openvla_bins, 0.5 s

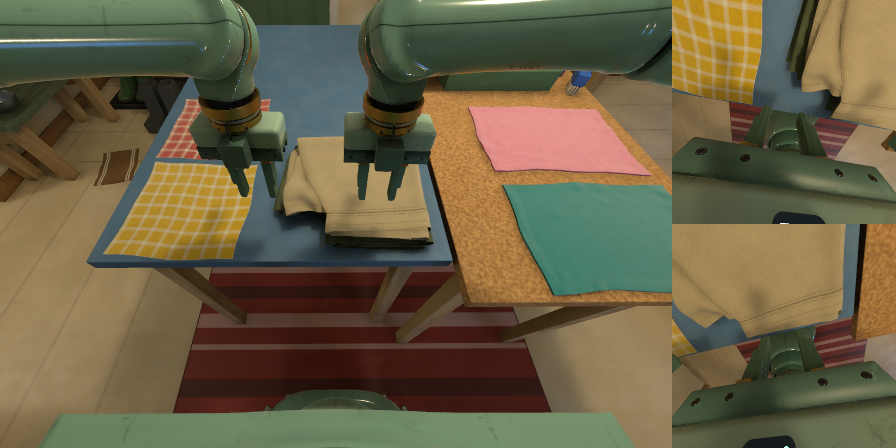R 66 -53 419, 0 62 79, 100 3 -1, 36. L -126 -58 425, -1 62 79, 100 3 -1, 36. Base. Head 0 57. Camera 1236, 0 -54 -84

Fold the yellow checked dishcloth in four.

128 128 128 128 128 128 84 128 128 128 128 128 128 84 157 183 128 128 128
